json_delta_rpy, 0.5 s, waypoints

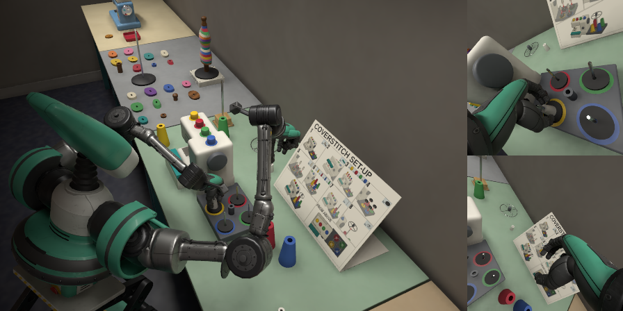R 519 -380 322, 1 0 -100, 100 0 1, 38, tips 15 19 124, 24 73 125, 6 72 125, -10 40 66, -21 39 59. L 454 -189 66, -1 1 -100, -99 -15 0, 29, tips 15 -25 124, 23 -68 125, 7 -68 125, -9 -39 63, -22 -40 57. Base. Camera -240 -777 1008, 63 46 -63, 59 -81 0

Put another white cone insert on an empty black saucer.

{"right": {"position": {"x": 1.6, "y": 0.5, "z": -1.5}, "rotation": {"roll": -0.1, "pitch": 0.0, "yaw": 0.1}, "thumb": {"thumb_x": 0.0, "thumb_y": 1.0, "thumb_z": 0.0}, "index": {"index_x": 0.0, "index_y": 1.0, "index_z": 0.0}, "middle": {"middle_x": 0.0, "middle_y": 1.0, "middle_z": 0.0}, "ring": {"ring_x": 0.0, "ring_y": 0.8, "ring_z": 0.2}, "little": {"little_x": -0.1, "little_y": 0.2, "little_z": 0.6}}, "left": {"position": {"x": 0.3, "y": -0.1, "z": 3.6}, "thumb": {"thumb_x": 0.0, "thumb_y": -0.1, "thumb_z": 0.0}, "index": {"index_x": 0.0, "index_y": -0.1, "index_z": 0.0}, "middle": {"middle_x": 0.0, "middle_y": 0.6, "middle_z": 0.0}, "ring": {"ring_x": -0.4, "ring_y": -0.3, "ring_z": 2.6}, "little": {"little_x": 0.8, "little_y": 1.3, "little_z": 2.6}}, "base": {"forward": 0.1, "left": 0.1, "turn_left": 0.0}}
